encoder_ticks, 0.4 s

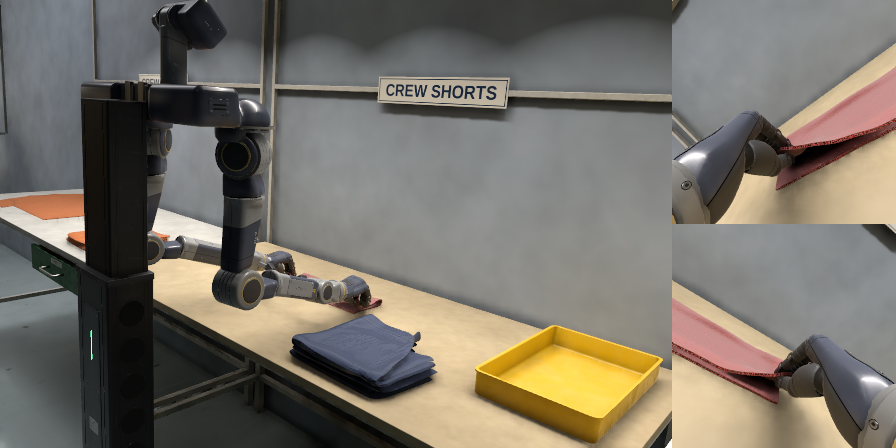R joints 57 2 -64 71 -4 4 12, 571 -144 34, 61 14 -78, 79 0 62, 0, tips 14 41 125, 21 54 127, 3 52 126, -13 47 122, -28 48 109. L joints 43 3 -54 71 -98 -10 103, 578 161 34, 61 1 -79, -79 -1 -61, 0, tips 16 -38 125, 23 -52 126, 4 -49 125, -12 -47 122, -27 -49 110. Torso joints 698. Base. Camera -688 -1223 612, 71 67 -20, 69 -72 6
2694,2070,1323,2856,2008,2092,2182,0,14,41,125,21,54,127,3,52,126,-13,47,122,-28,48,109,2541,2082,1435,2857,938,1933,3219,0,16,-38,125,23,-52,126,4,-49,125,-12,-47,122,-27,-49,110,698,0,0,2048

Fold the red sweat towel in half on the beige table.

2669,2069,1351,2858,1969,2090,2219,17,15,24,125,21,69,126,3,70,126,-13,69,123,-30,73,110,2539,2080,1439,2863,962,1935,3191,16,15,-24,124,22,-69,126,4,-70,126,-14,-68,122,-28,-72,110,698,0,0,2048
